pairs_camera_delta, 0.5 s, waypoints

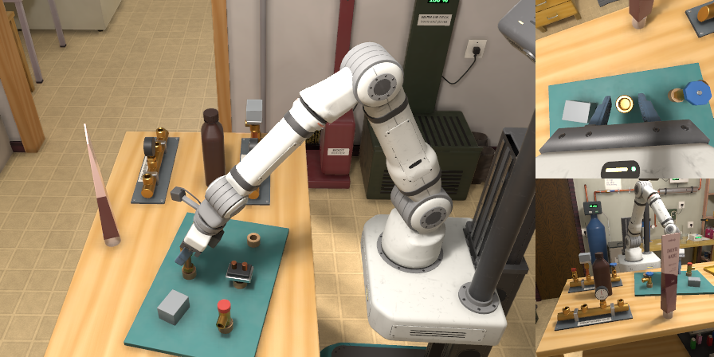R -189 167 1273, -47 58 66, 28 -61 74, 48. Base. Camera 1035, 0 -77 -64

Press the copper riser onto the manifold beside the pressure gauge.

position x=+0 y=+0 z=+0 grip=-48 | base forward=+0 left=+0 turn_left=+0.0
